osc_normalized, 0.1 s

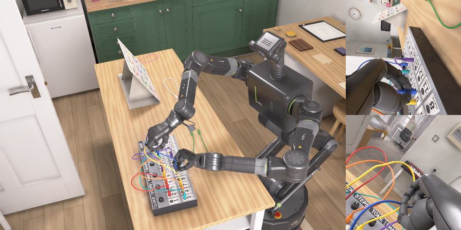R 724 0 192, 34 0 -94, 94 -2 34, 0, tips 17 40 107, 19 51 108, 7 45 63, -10 43 56, -22 42 51. L 651 54 97, 63 -31 -71, 26 95 -19, 4, tips 15 -36 124, 25 -54 126, 6 -55 125, -10 -43 56, -22 -42 51. Base. Camera 1099 955 1213, -35 -70 -63, -87 49 -6

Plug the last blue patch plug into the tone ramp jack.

[0.002, 0.002, -0.014, 0.000, 0.000, 0.000, 1.00, 0.000, 0.000, 0.000, 0.000, 0.000, 0.000, 0.000, 0.000, 0.000, 0.000, 0.000, 0.000, 0.000, 0.000, 0.000, -0.001, 0.001, -0.013, 0.000, 0.000, 0.000, 1.00, 0.000, 0.000, 0.000, 0.000, 0.000, 0.000, 0.000, 0.000, 0.000, 0.000, 0.000, 0.000, 0.000, 0.000, 0.000, 0.000, 0.000, 0.000]
